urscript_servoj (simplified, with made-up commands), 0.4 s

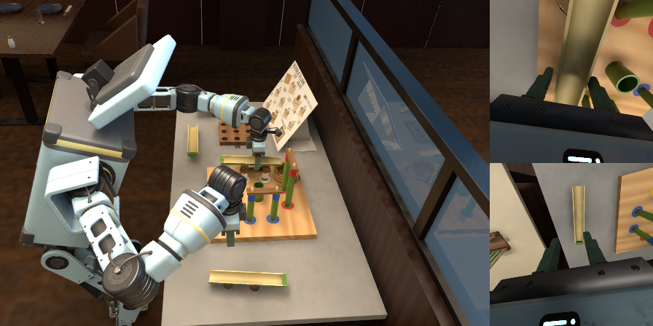R joints 124 76 -77 111 -78 107 45, 415 -409 316, 7 5 -100, 13 99 6, 42. L joints 106 11 -84 52 82 -90 33, 634 110 124, -1 0 -100, -13 -99 0, 63. Torso joints 441. Base. Camera 245 -1124 1193, 21 74 -64, 97 -23 5
right: servoj([2.1636, 1.3278, -1.3364, 1.9364, -1.3685, 1.8646, 0.7848])
right: rq_move(158)
left: servoj([1.8466, 0.1942, -1.4692, 0.9072, 1.4373, -1.5688, 0.5763])
left: rq_move(109)
set_torso([0.441])
set_base([0.000, 0.000, 0.0000])

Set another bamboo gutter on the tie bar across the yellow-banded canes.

left: servoj([1.8597, 0.1921, -1.4630, 0.9081, 1.4403, -1.5844, 0.5781])
left: rq_move(107)
